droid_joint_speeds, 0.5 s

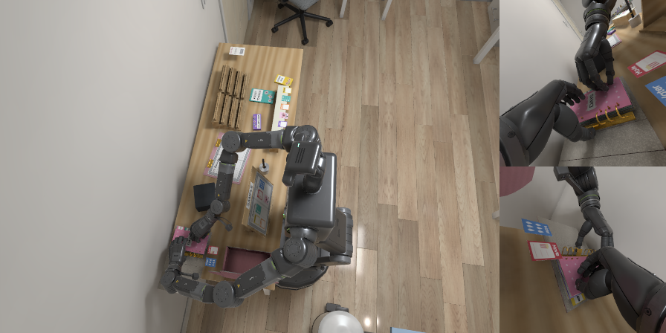R joints 72 7 -117 82 5 -32 94, 465 135 36, 17 23 -96, 70 65 29, 10, tips 16 37 122, 21 63 126, 4 62 125, -12 63 121, -28 65 109. L joints 60 33 -84 41 -32 65 73, 533 191 39, 4 -39 -92, -11 91 -39, 63, tips 14 -6 124, 21 -84 125, 4 -84 125, -12 -85 122, -28 -87 109. Torso joints 377. Base. Camera 88 453 1705, 10 -39 -91, -99 -12 -6

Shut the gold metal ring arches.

[0.00, 0.00, 0.00, 0.00, 0.00, 0.00, 0.00, 0.63, -0.001, -0.013, 0.001, 0.000, 0.000, 0.000, 0.000, 0.000, 0.000, 0.000, 0.000, 0.000, 0.000, 0.000, 0.000, 0.01, 0.02, -0.01, 0.06, -0.01, -0.04, 0.03, 0.53, 0.000, -0.004, 0.000, 0.000, 0.000, 0.000, 0.000, 0.000, 0.000, 0.000, 0.000, 0.000, 0.000, 0.000, 0.000, 0.000, 0.000, 0.000, 0.000]
